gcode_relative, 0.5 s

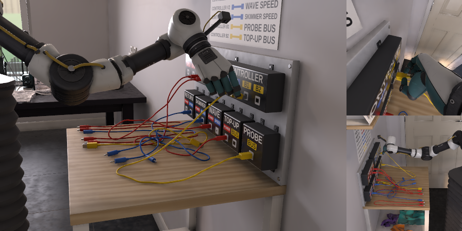R 457 -673 195, 41 -25 -88, -55 -84 -1, 3, tips 15 34 106, 18 59 108, 6 45 63, -10 43 56, -22 42 51. Base. Camera -251 -1156 373, 69 68 -26, 70 -71 1

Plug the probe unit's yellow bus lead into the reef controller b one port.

G91 G1 X2.1 Y-1.5 Z-2.2 A0.0 B-0.1 C0.0 S0.0
